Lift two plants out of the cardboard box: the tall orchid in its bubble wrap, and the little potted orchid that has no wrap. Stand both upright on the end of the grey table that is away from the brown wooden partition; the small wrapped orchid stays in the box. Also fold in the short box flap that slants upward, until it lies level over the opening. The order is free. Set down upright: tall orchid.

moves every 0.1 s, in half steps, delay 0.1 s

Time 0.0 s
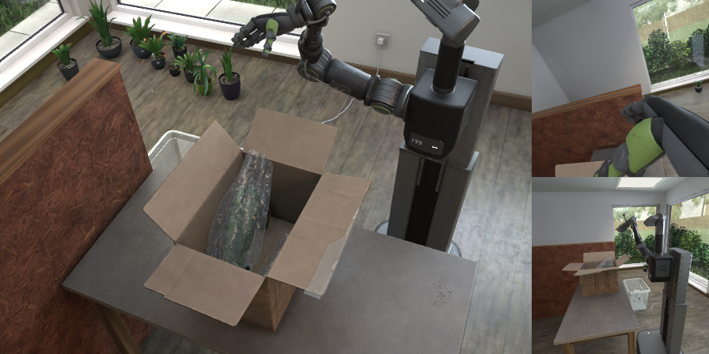C547 R476686546446548431422503563083t516498613i525600610m507602614r489602610l471598591e521735593

R502498498
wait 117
R504490500e500492502
R504474500e500478502
R504456498e500460500
R502448498e500452498
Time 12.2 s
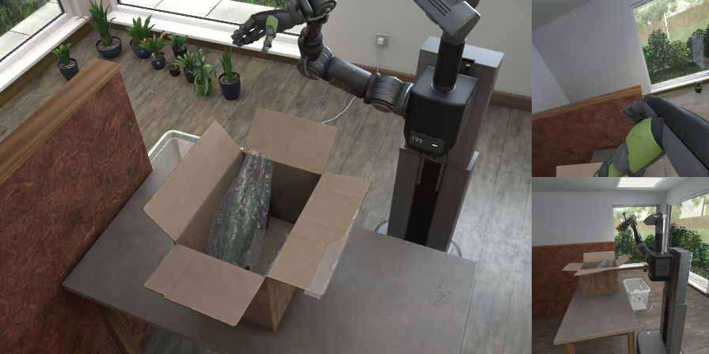C547 R476684546446548431422503563083t516498613i525600610m507602614r489602610l471598591e521733593

R502444498e500448498
R502450498e500452500
R502460500e499462506
R502480500
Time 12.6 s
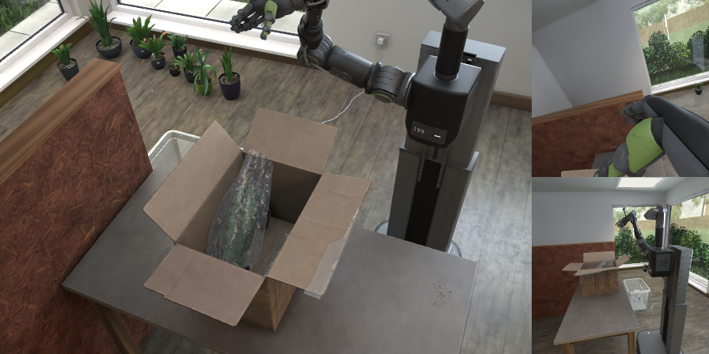C547 R476672546446548431422503563083t516498613i525600610m507602614r489602610l471598591e521723592

hold
R502500498
hold
hold
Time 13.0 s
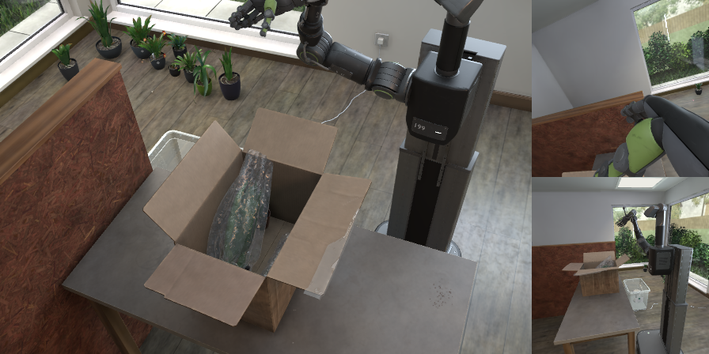C547 R476671546446548431422503563083t516498613i525600610m507602614r489602610l471598591e521720593

hold
hold
R502500498498500498500
R497506494494500497500
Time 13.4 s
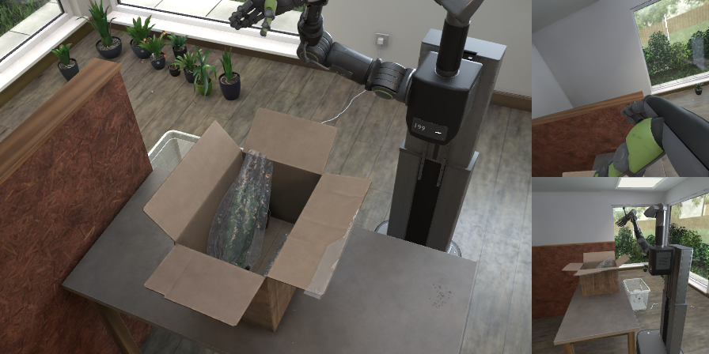C547 R476671546446548431422503563083t516498613i525600610m507602614r489602610l471598591e521720593

R495514486487500491500
R490522481480502484500
R486530477474504478500
R481540474469506473500
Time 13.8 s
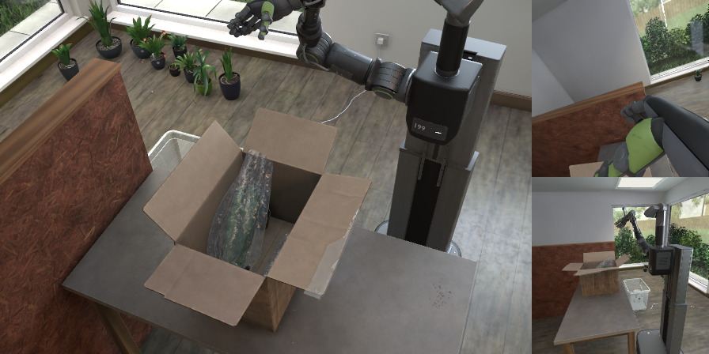C547 R474674543449545427424516563083t516498613i525600610m507602614r489602610l471598591e521721593

R481548470463508465500
R479556470458512458500
R481564468453516452500e501512512
R481570468451520446500
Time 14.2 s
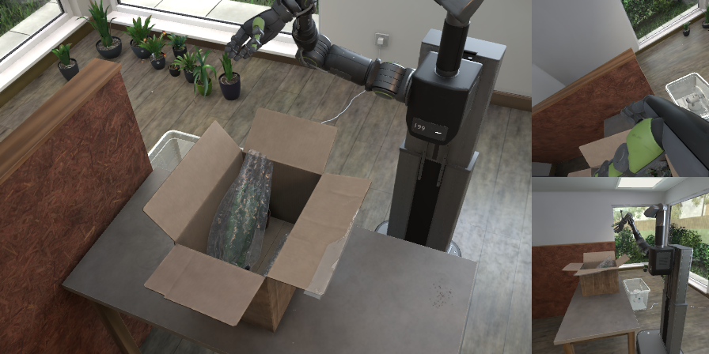C547 R470683538454537420434546560083t516498613i525600610m507602614r489602610l471598591e520724593

R485576471448526439500
R487584473449532430500
R492586477451538426500
R496588480452544422500
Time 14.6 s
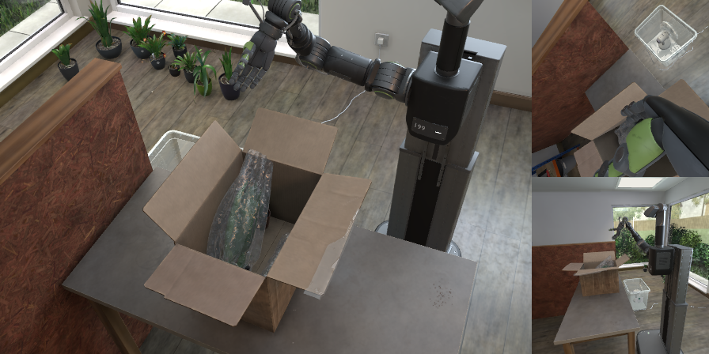C547 R466700531452527417478588541083t516498613i525600610m507602614r489602610l471598591e520727595

R502586482458548420500
R511584485462550415500
R515580489468552415500
R519574492472552416500
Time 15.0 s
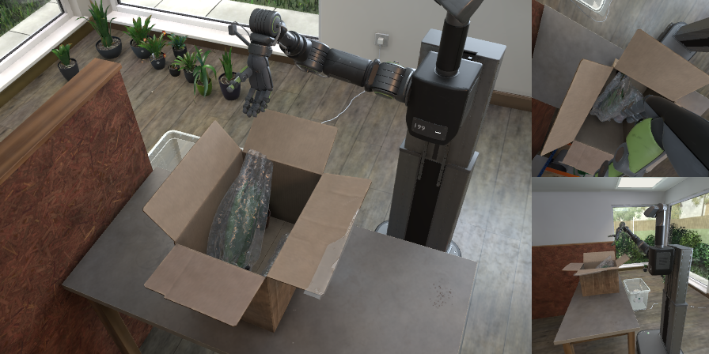C547 R466716528443532425534593515083t516498613i525600610m507602614r489602610l471598591e520730596

R524566494478552418500
R526558496482550419500
R526550496489546423500
R526540498491542429500
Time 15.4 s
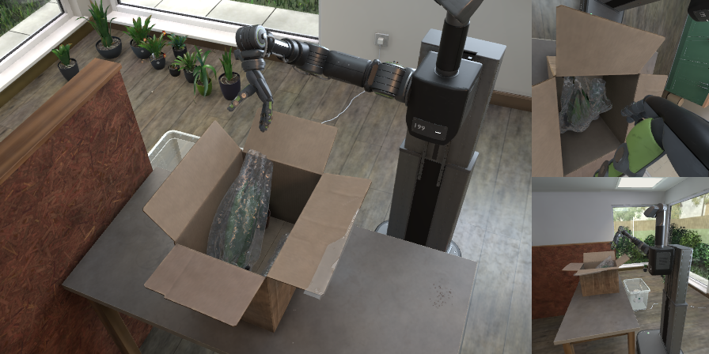C547 R471732527444558441581553476083t516498613i525600610m507602614r489602610l471598591e520734598

R524532498494538436500
R520524498495532444500
R516518498498526454500
R514512499499518466500
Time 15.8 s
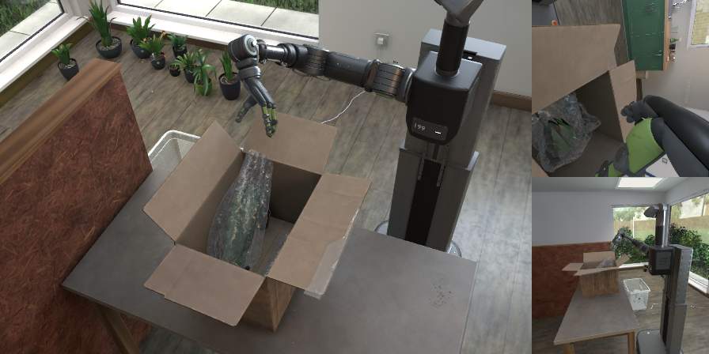C547 R475739527460577450587514453083t516498613i525600610m507602614r489602610l471598591e521736599

R512508499500512478500
R508504499501506486500
hold
R502498498500500500500
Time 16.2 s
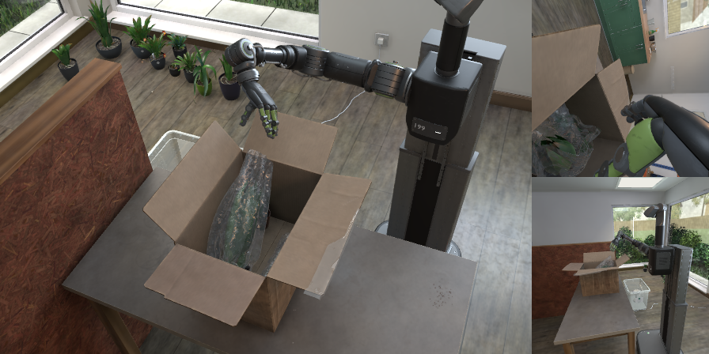C547 R477741527469582453584501446083t516498613i525600610m507602614r489602610l471598591e521737600

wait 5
R504498500
hold
hold
hold
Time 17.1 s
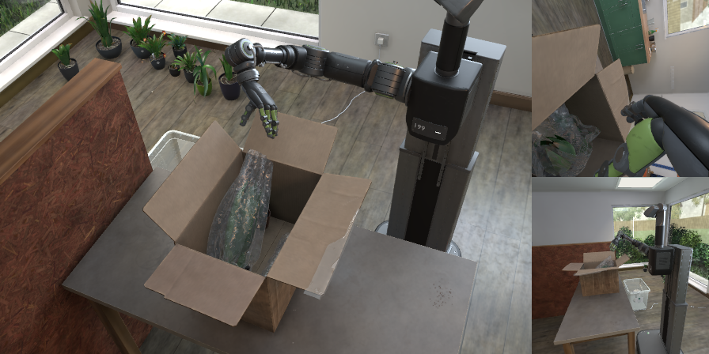C547 R477741527468582453584502446083t516498613i525600610m507602614r489602610l471598591e521737600

Rt500499500i500502500
Rt500495498i500506497m500504498r500502499
Rt500490496i500511494m500509495r500506497l499504498
Rt500487494i500510493m500513492r500510494l499505496
Rt500489495i500512492m500511493r500510494l497511491
Ri500510493m500507495r500511493
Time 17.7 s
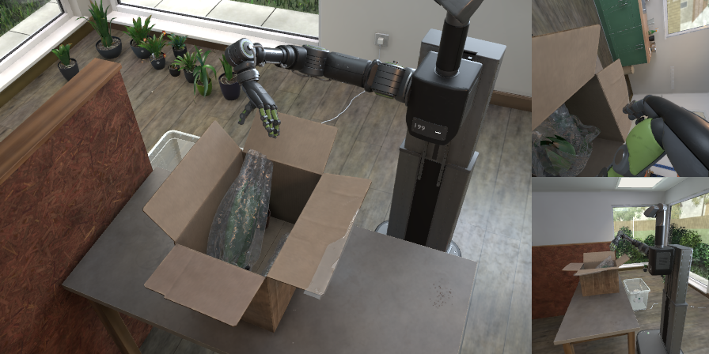C547 R477741527468582453584502446083t516489610i525608606m507610610r489607607l470600590e521737600

Ri500505496r500506495l498507494
Rr500503497
Rl499503497
R501510494
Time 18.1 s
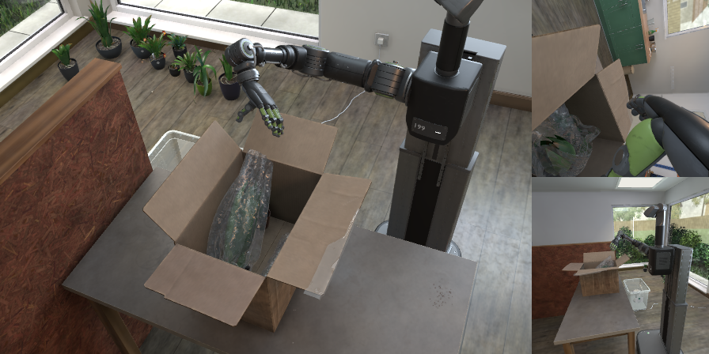C547 R477741527468582453584502446083t516483607i525615600m507617605r488616601l468607584e521737600

R499528488l499503497
R496546482
R494556480
R492560479
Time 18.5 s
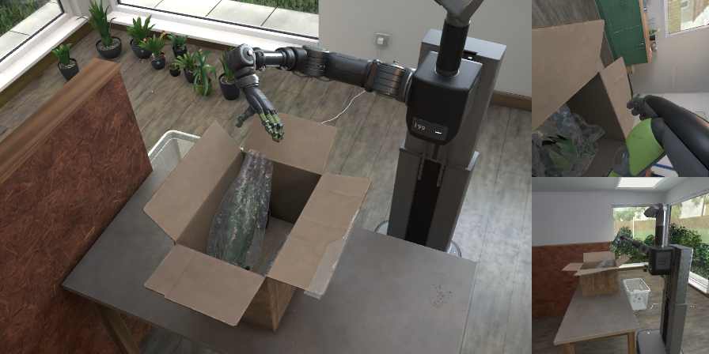C547 R476744526468582453584502446083t516483607i525615600m507617605r488617600l468608583e521738600

R492564477l500502498
R492562477
R494562476
R494560476500502500500
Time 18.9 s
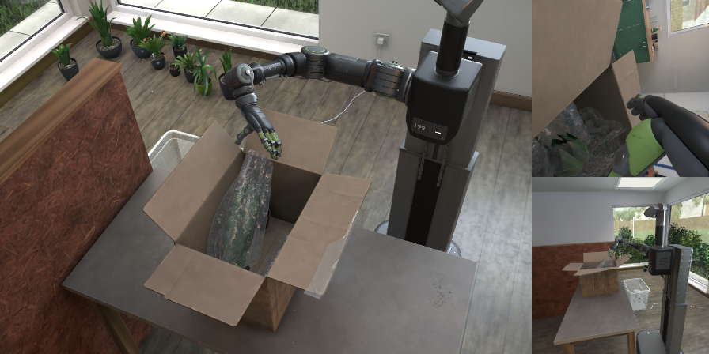C547 R474759521468582453584502446083t516483607i525615600m507617605r488617600l468610581e521739600

R494562478
R494552482
R495540486
R499522490
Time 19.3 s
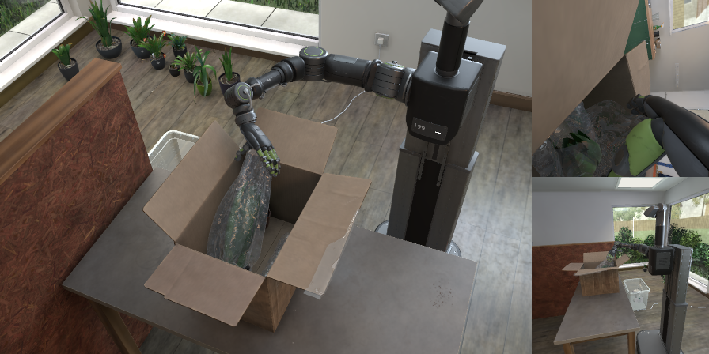C547 R472771517468582453584502446083t516483607i525615600m507617605r488617600l467611580e520740599

R502508496
hold
hold
Rt500503500i500498502m500498502r500498502l501498502
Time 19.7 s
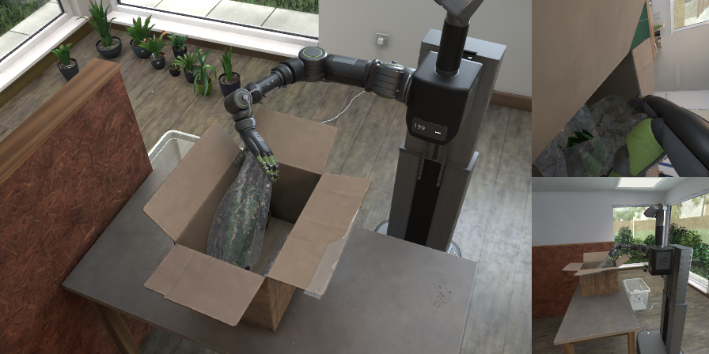C547 R472774515468582453584502446083t516483607i525615600m507617605r488617600l467611580e520739598

Rt500505501i500495504m500495504r500495504l501495504
Rt500505501i500495504m500495504l501495504
Rt500505502i500493504m500494504r500495504l501496503
Rt500505502i500493504m500494503r500494503l501496504
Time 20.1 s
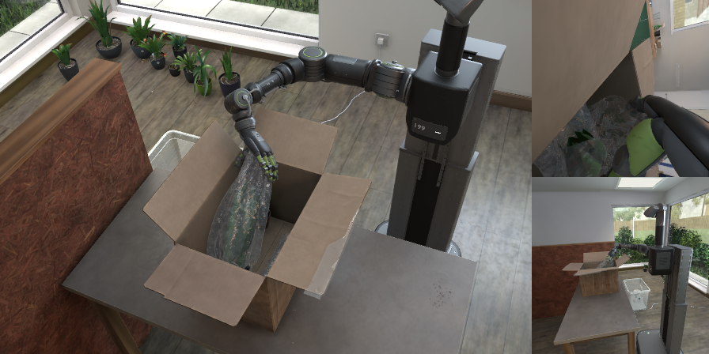C547 R472774516468582453584502446083t516487608i525612603m507613608r488613603l469606584e520740598

Rt500504502i500494503m500494503r500493504l502494505
Ri500495503m500494503r500493504
Rt500503502i500495503m500495503l501496503
Rt500503502m500495502r500494503l501495503
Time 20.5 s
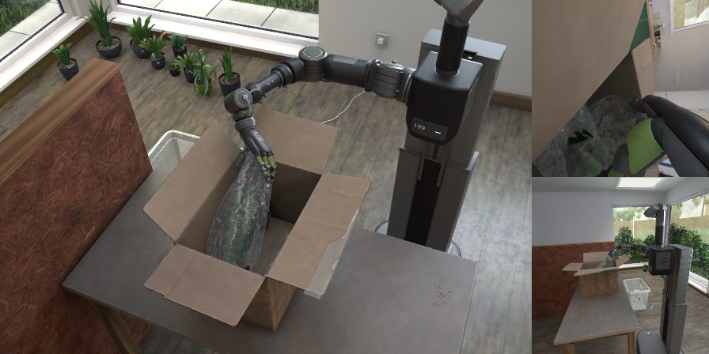C547 R472774516468582453584502446083t516492610i525604607m507606612r489606608l470600589e520740598

Rt500503502i500495502m500495501r500494502
Rt500504502i500495502m500495501r500495502
Rt500504501m500495500
Rt500505501m500494500r500494500
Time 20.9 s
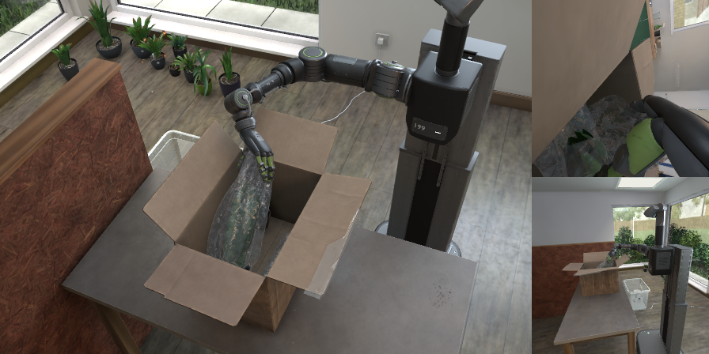C547 R472774516468582453584502446083t516495612i525599610m506600614r489599611l471596592e520740598

Rt500505501i500496501m500495500r500495500
Ri500496501m500494500r500496500
Rt500506500m500494500r500496500l500501499
Rt500504500i500503499m500495500r500495500l499503499
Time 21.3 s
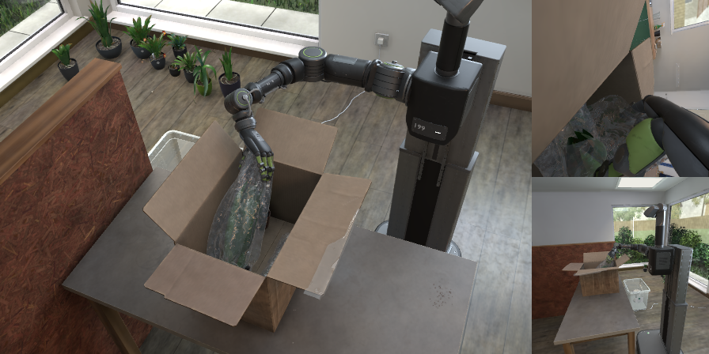C547 R472774516468582453584502446077t516501614i525594611m506593614r489593611l471596592e520740598

Rt500504500m500495500l499503498
Rt500504500m500495500r500496500l499503498
Rm500495500r500496500l500502499
Rt500504499i500505498m500495500r500496500
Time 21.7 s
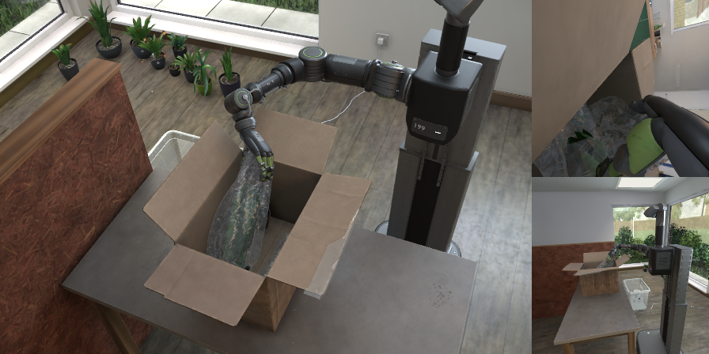C547 R472774516468582453584502446069t517506614i525597611m506587614r489588611l470598590e520739598

Rt500504500m500495500r500496500
Rt500505500m500495500r500496500
Rt499505500i500502499m500495500r500495500
Rm500495500r500495500
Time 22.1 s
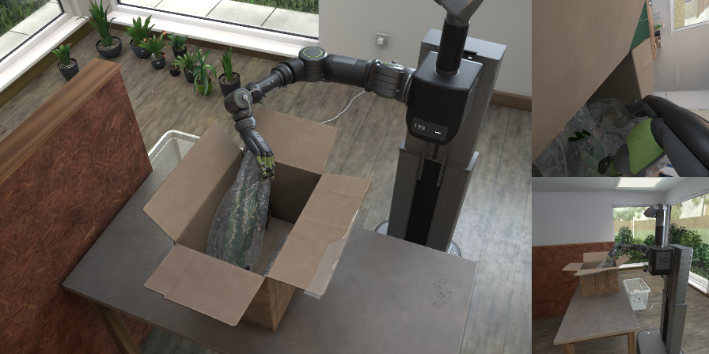C547 R472774516468582453584502446065t517510613i525601609m506582614r489583611l470600589e520739598

Rt500504500i500501500m500495500r500495500
Rt500504500i500501500m500495500r500495500
Rt500504500m500495500r500495500
Rm500495500r500494500
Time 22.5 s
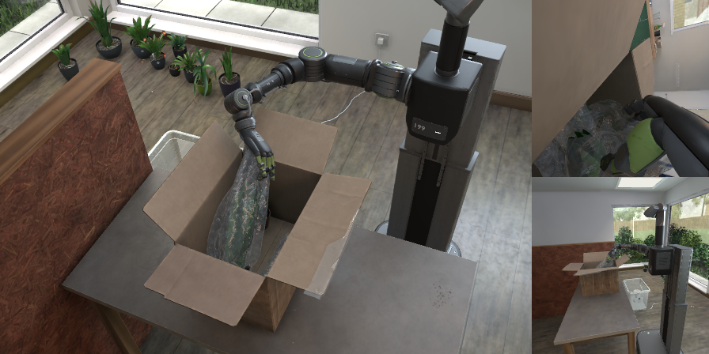C547 R472774516468582453584502446057t516515613i525603608m506575614r489577611l470600590e520739598

Rt500503500m500495500r500494500
Rt500503500m500495500r500494500
Rt500503500m500495500r500494500
Rt500503500m500495500r500494500
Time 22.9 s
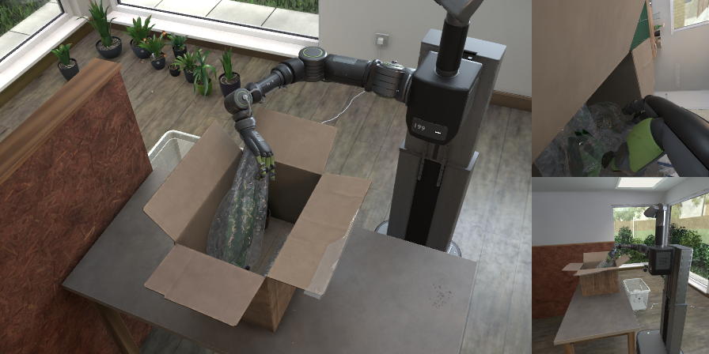C547 R472774516468582453584502446051t516519613i525603608m506569614r489570612l470600590e520739598

Rt500503500m500495500r500494500
Rt500504500m500495500r500494500
Rm500494500r500493500
Rt500504500m500494500r500493499
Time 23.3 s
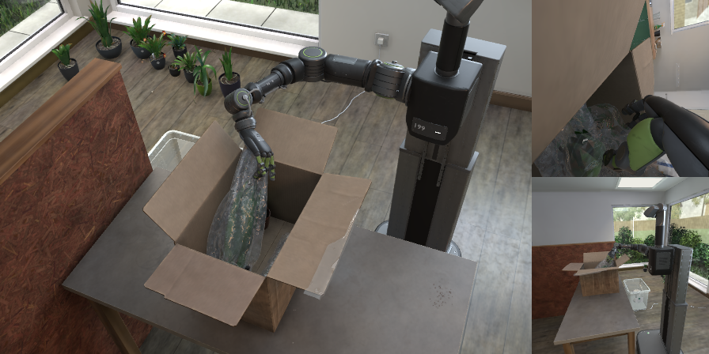C547 R472774516468582453584502446045t516522613i525603608m506563615r489563612l470600590e520739598

Rt500504500m500494500r500493499
Rm500494500r500493499
Rt500504500m500494500
Rt500504500m500494499r500495500
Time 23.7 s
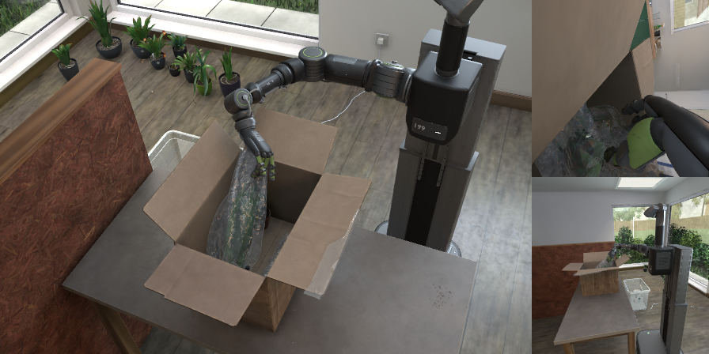C547 R472774515468582453584502446038t516525613i525603608m506556615r489556611l470600590e520739598

Rt500504500
Rt500505500
Rt500505500
Rt500506500
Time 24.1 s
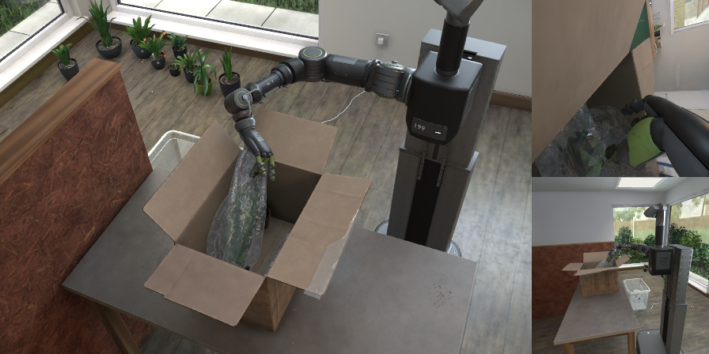C547 R472774515468582453584502446032t516529614i525603608m506551614r489552611l470600590e520739598

Rt500506500
Rt500507500
Rt501508499
Rt501510499
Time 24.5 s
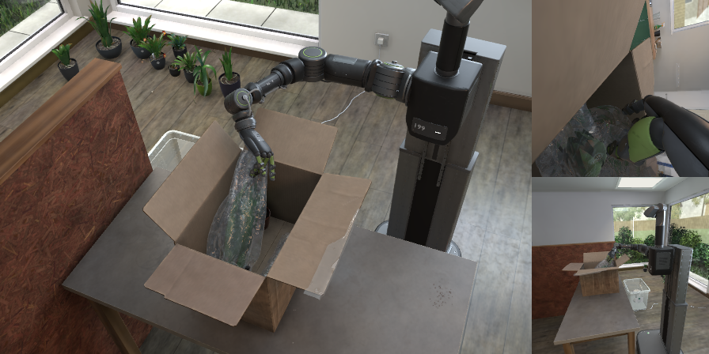C547 R472774515468582453584502446028t516533614i525603608m506551615r489552611l470600590e520739598

hold
Rt501507498i500498501m500497499r500508502l500498501
Rt501515495i500493503m499494498r500518500
Rt502521492i500490503m499492496
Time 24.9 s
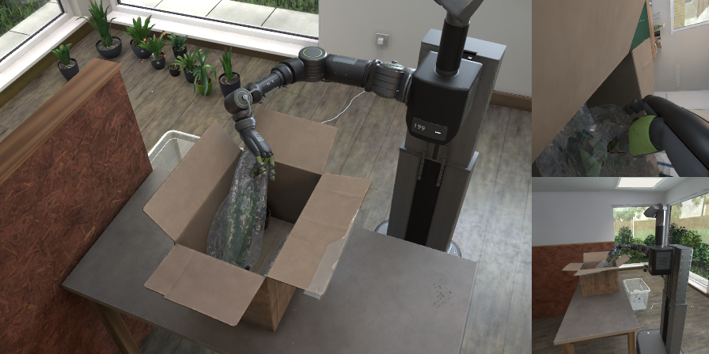C547 R472774516468582453584502446025t516537615i525603609m507554616r489553612l470599590e520739598

Rt502522492i500490503r500510499l500501499
Rl500502499
hold
R501494494
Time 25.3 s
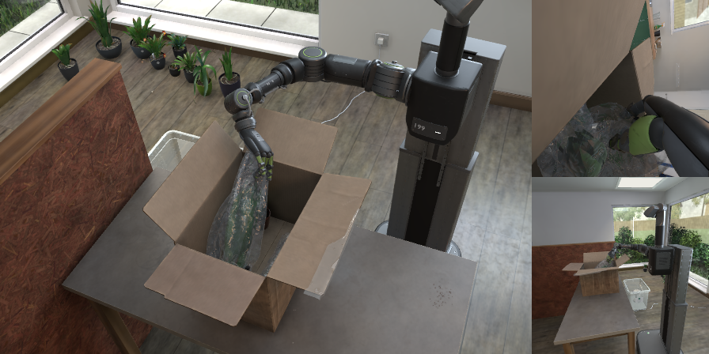C547 R472774516468582453584502446016t517542613i525592612m508556616r489568611l470599590e520739598

R496482482498502502500t502519493i500497501r500499500l500498501
R491468469496506504500t502520492r500498500
R486456457495508507500
R485452451495508507500l500501499
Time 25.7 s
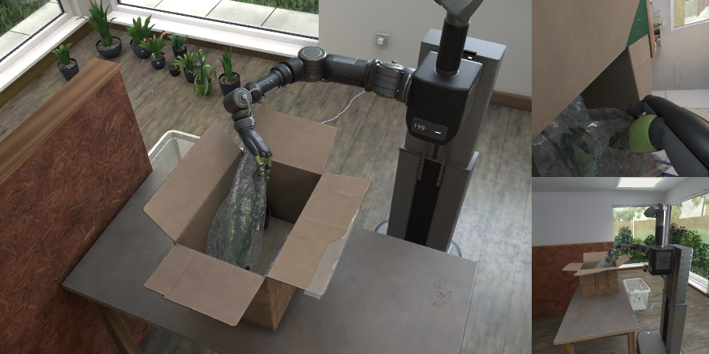C547 R471772514467582453583502445014t517543614i525589613m508557617r489568611l470598590e519738596

R485452449495508507500r500499500l500502499
R483454449495508509500
R483454447495508509500
R483456447495508507500l500499501
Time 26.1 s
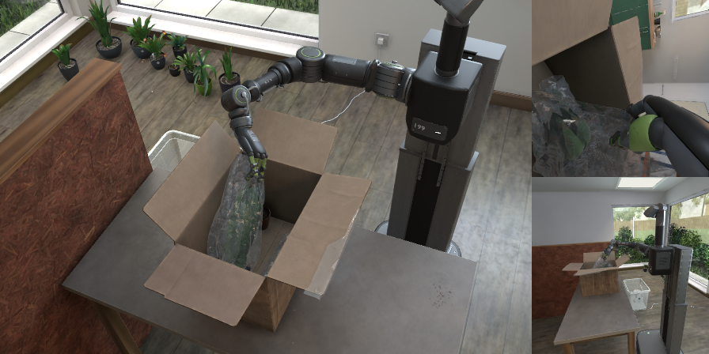C547 R467762503460578452580504440012t518545613i525588613m508558617r489567612l470600589e517734590

R483460445495510507500
R483464445495510509500l500498501
R483464443495508509500
R482466441495508509500
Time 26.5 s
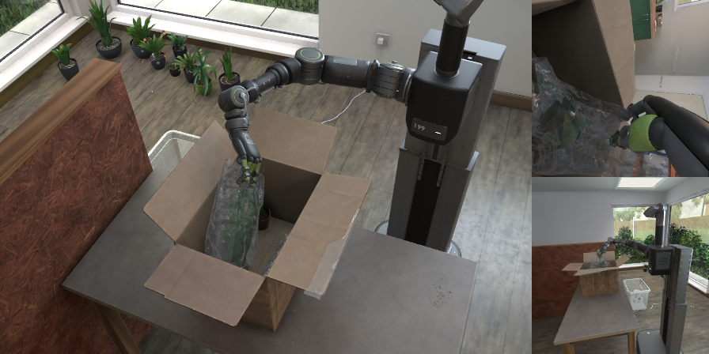C547 R462754492454575452576505435012t518546613i525588613m508559617r489567612l470598590e516729581

R482466441495508509500l500502499
R483468443495508507500
R488472455495508507500
R493476467495506507500l500498501
